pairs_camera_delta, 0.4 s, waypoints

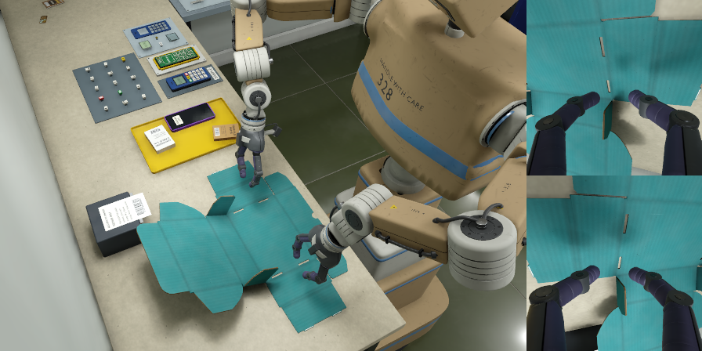R -41 6 1246, -10 86 50, 50 48 -72, 33, tips 0 -25 146, 0 25 147. L 90 204 1089, -35 49 80, 40 85 -34, 33, tips 0 25 146, 0 -24 147. Base. Camera 1053, 2 -63 -78

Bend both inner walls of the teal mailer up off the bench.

R: position x=-50 y=-54 z=+55 rotation rx=-7.1 ry=+13.3 rz=-14.2 grip=+1 index index_x=+0 index_y=+1 index_z=+0 | L: position x=+35 y=+73 z=-47 rotation rx=+20.5 ry=+5.6 rz=-0.6 grip=+1 thumb thumb_x=+0 thumb_y=+0 thumb_z=+0 index index_x=+0 index_y=+0 index_z=+0 | base forward=+0 left=+0 turn_left=+0.0
